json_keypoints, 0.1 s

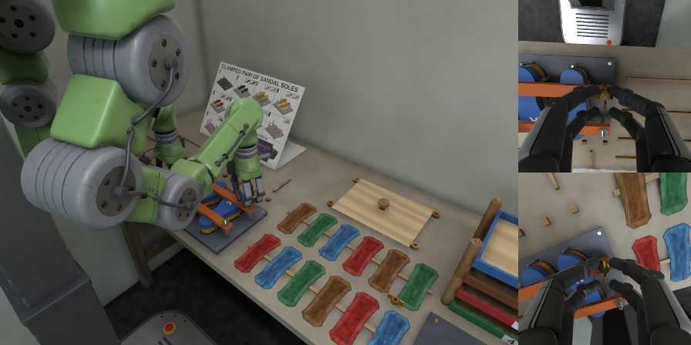R 372 -105 96, 0 0 -100, -32 -95 0, 12, tips 19 -14 146, 18 14 147, -18 14 146, -18 -15 147. L 282 103 96, 0 0 -100, -3 100 0, 12, tips 19 14 146, 18 -14 147, -18 -14 147, -18 14 146. Base. Camera -137 -621 709, 59 55 -59, 67 -74 -1
{"right": {"points": [371.8, -104.4, 215.6, 377.3, -89.6, 95.5, 366.8, -120.2, 95.6], "thumb": [18.6, -14.1, 146.1], "index": [18.4, 14.3, 146.5], "middle": [-18.4, 13.8, 146.3], "ring": [-18.4, -14.5, 146.6]}, "left": {"points": [282.0, 103.7, 215.8, 281.5, 119.5, 95.7, 282.4, 87.0, 95.8], "thumb": [18.7, 14.1, 146.5], "index": [18.4, -14.3, 146.5], "middle": [-18.4, -14.2, 146.9], "ring": [-18.4, 14.2, 146.3]}, "base": [0.0, 0.0, 0.000]}

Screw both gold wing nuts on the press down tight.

{"right": {"points": [372.4, -104.4, 203.2, 378.0, -89.7, 83.1, 367.5, -120.0, 83.2], "thumb": [18.6, -13.4, 146.1], "index": [18.4, 14.4, 146.5], "middle": [-18.4, 14.1, 146.4], "ring": [-18.4, -14.2, 146.6]}, "left": {"points": [281.6, 103.8, 203.4, 281.2, 119.5, 83.4, 282.1, 86.9, 83.5], "thumb": [18.7, 13.6, 146.4], "index": [18.4, -13.6, 146.7], "middle": [-18.4, -14.3, 146.8], "ring": [-18.4, 14.3, 146.3]}, "base": [0.2, -0.1, 0.000]}
